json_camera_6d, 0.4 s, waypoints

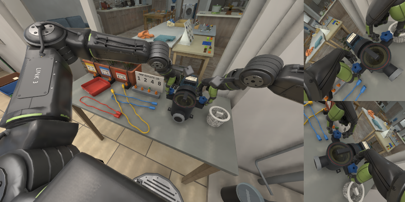R 237 -11 468, 0 69 72, -24 -70 67, 41, tips 15 19 124, 24 75 125, 6 75 125, -10 40 66, -22 39 59. L 97 -59 508, -1 69 72, -64 55 -54, 41, tips 15 -19 124, 24 -75 125, 6 -75 125, -10 -41 65, -21 -39 59. Base. Head 24 46. Camera 481, 0 -69 -72
{"right": {"position": [0.237, -0.011, 0.468], "rotation": [-0.972, 0.173, -0.162, -0.237, -0.703, 0.671], "gripper": 0.041, "thumb": [0.015, 0.019, 0.124], "index": [0.024, 0.075, 0.125], "middle": [0.006, 0.075, 0.125], "ring": [-0.010, 0.040, 0.066], "little": [-0.022, 0.039, 0.059]}, "left": {"position": [0.097, -0.059, 0.508], "rotation": [0.771, 0.465, -0.434, -0.636, 0.555, -0.536], "gripper": 0.041, "thumb": [0.015, -0.019, 0.124], "index": [0.024, -0.075, 0.125], "middle": [0.006, -0.075, 0.125], "ring": [-0.010, -0.041, 0.065], "little": [-0.021, -0.039, 0.059]}, "base": [0.000, 0.000, 0.000], "head": [0.420, 0.803]}

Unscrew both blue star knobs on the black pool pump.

{"right": {"position": [0.236, -0.013, 0.469], "rotation": [-0.905, -0.309, 0.292, 0.426, -0.657, 0.622], "gripper": 0.041, "thumb": [0.015, 0.019, 0.124], "index": [0.024, 0.075, 0.125], "middle": [0.006, 0.075, 0.125], "ring": [-0.010, 0.040, 0.066], "little": [-0.021, 0.039, 0.059]}, "left": {"position": [0.096, -0.060, 0.509], "rotation": [0.208, 0.707, -0.676, -0.978, 0.150, -0.143], "gripper": 0.041, "thumb": [0.015, -0.019, 0.124], "index": [0.025, -0.075, 0.126], "middle": [0.006, -0.075, 0.125], "ring": [-0.010, -0.041, 0.065], "little": [-0.021, -0.039, 0.060]}, "base": [0.000, 0.001, 0.000], "head": [0.420, 0.803]}
